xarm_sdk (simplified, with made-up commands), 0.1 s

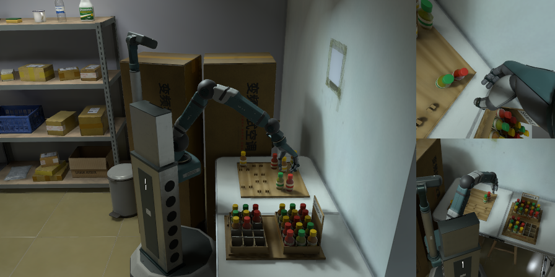R 366 -482 166, -22 -2 -97, 73 -67 -16, 37, tips 15 20 124, 21 73 125, 4 73 125. Base. Camera -965 -1462 1063, 59 70 -41, 76 -65 -2
arm.set_servo_cartesian([365.9, -481.6, 166.4, -170.9, 9.3, 49.1])
arm.set_gripper_position(331)
arm.move_thumb(15.1, 20.3, 124.4)
arm.move_index(21.5, 72.6, 125.0)
arm.move_middle(3.6, 72.8, 125.3)
base.move(0.0, 0.0, 0.0)

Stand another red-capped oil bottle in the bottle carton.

arm.set_servo_cartesian([410.8, -469.8, 154.4, -170.4, 9.5, 54.7])
arm.set_gripper_position(333)
arm.move_thumb(14.9, 20.0, 124.4)
arm.move_index(21.4, 73.4, 125.0)
arm.move_middle(3.6, 72.9, 125.2)
base.move(-0.3, 0.0, 0.0)
